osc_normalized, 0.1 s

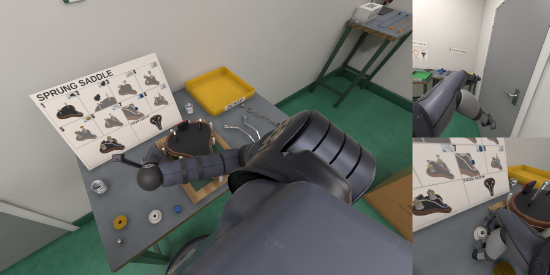R 497 -158 799, 49 22 -85, 42 -91 0, 21, tips 17 21 106, 17 71 107, 6 44 71, -10 40 63, -21 39 57. L 503 360 1205, 86 7 -50, -17 -89 -42, 96, tips 15 12 123, 21 -106 124, 4 -106 125, -13 -107 122, -28 -104 102. Base. Head -50 53. Camera 97 -56 1417, 38 -46 -80, -77 -64 0

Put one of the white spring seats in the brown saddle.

[-0.001, 0.001, 0.052, 0.000, 0.000, 0.000, 0.88, 0.000, 0.000, 0.000, 0.000, 0.000, 0.000, 0.000, 0.000, -0.007, 0.000, 0.000, 0.000, 0.000, 0.000, 0.000, 0.000, 0.000, 0.000, 0.000, 0.000, 0.000, -1.00, 0.000, 0.000, 0.000, 0.000, 0.000, 0.000, 0.000, 0.000, 0.000, 0.000, 0.000, 0.000, 0.000, 0.000, 0.000, 0.000, 0.000, 0.000, 0.000, 0.000]
